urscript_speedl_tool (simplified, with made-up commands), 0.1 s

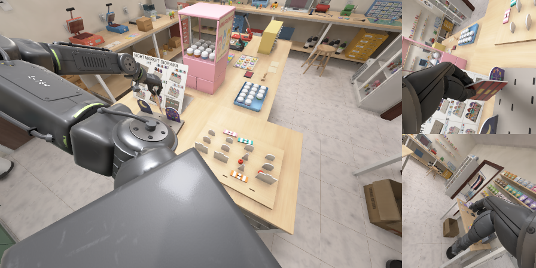R 550 162 -133, 32 92 21, 77 -39 50, 81, tips 13 -10 103, 18 89 104, 3 90 105, -11 90 102, -24 88 86. L -221 411 552, -20 96 20, -84 -6 -53, 1, tips 13 -32 104, 20 -45 106, 6 -46 105, -8 -34 50, -18 -34 45. Base. Head 57 54. Camera 1475, 0 80 59, 100 0 0

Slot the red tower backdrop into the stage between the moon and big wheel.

right: speedl(in_tool([0.000, 0.000, 0.000, 0.00, 0.00, 0.00]), a=5)
right: rq_move(0)
right: set_thumb([0.000, 0.000, 0.000])
right: set_index([0.000, 0.000, 0.000])
right: set_middle([0.000, 0.000, 0.000])
right: set_ring([0.000, 0.000, 0.000])
right: set_little([0.000, 0.000, 0.000])
left: speedl(in_tool([-0.118, -0.022, 0.116, -0.27, 0.02, -1.12]), a=5)
left: rq_move(255)
left: set_thumb([0.000, 0.000, 0.000])
left: set_index([0.000, 0.000, 0.000])
left: set_middle([0.000, 0.000, 0.000])
left: set_ring([0.000, 0.000, 0.000])
left: set_little([0.000, 0.000, 0.000])
set_base([0.000, 0.000, 0.00])
set_head([0.00, 0.00])
